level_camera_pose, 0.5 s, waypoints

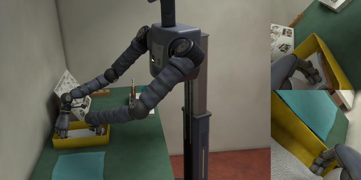R -470 866 1457, -21 97 12, 1 12 -99, 21, tips 15 29 124, 23 65 125, 6 65 125, -10 41 64, -21 39 59. L -276 867 1449, -7 99 12, 3 12 -99, 12, tips 14 -36 124, 23 -62 123, 6 -65 122, -10 -43 56, -22 -42 51. Base. Camera 906, -3 38 92, 100 7 0
R382716614479597512501512401021t500500500i500500500m500500500r500500500l500500500 L431717612493599512503512401012t500500500i500500500m500500500r500500500l500500500 B500500500

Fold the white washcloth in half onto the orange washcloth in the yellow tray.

R383716613479597510502510401021t500499500r500499502 L431716612493599510503511401012m500500501
